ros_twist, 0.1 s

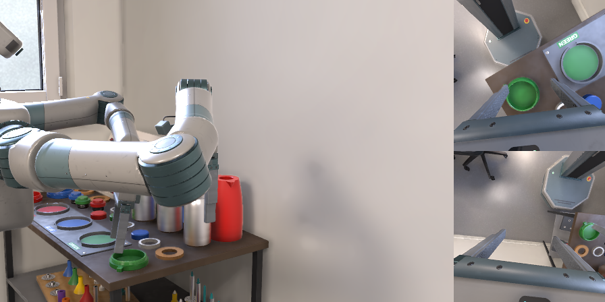R 397 -391 259, 0 0 -100, 0 100 0, 128. L 387 8 60, -16 5 -99, 32 95 -1, 115. Base. Camera -243 -1421 626, 57 80 -19, 82 -58 2

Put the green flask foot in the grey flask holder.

right_twist: {linear: {x: 0.000, y: 0.000, z: 0.000}, angular: {x: 0.00, y: 0.00, z: 0.00}}
right_gripper: {position: 0.128}
left_twist: {linear: {x: 0.033, y: -0.061, z: 0.001}, angular: {x: 0.04, y: -0.01, z: -0.10}}
left_gripper: {position: 0.115}
cmd_vel: {linear: {x: 0.000, y: 0.000}, angular: {z: 0.00}}
